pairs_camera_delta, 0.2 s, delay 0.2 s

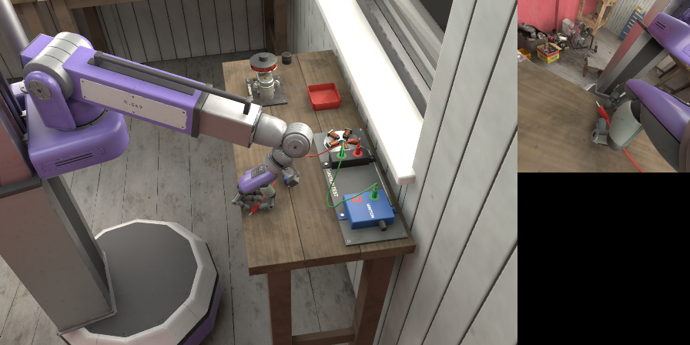R -9 97 1231, 6 79 62, -100 5 3, 7, tips 18 29 104, 18 67 105, 7 36 87, -8 31 78, -18 32 70. Camera 950, -6 -69 -72

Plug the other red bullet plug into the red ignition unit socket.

position x=+0 y=+0 z=+0 rotation rx=+0.0 ry=+0.0 rz=-0.1 grip=-7 thumb thumb_x=+0 thumb_y=+5 thumb_z=+0 index index_x=+1 index_y=-5 index_z=-1 middle middle_x=+0 middle_y=+0 middle_z=+0 ring ring_x=+0 ring_y=+0 ring_z=-1 little little_x=+0 little_y=+0 little_z=+0
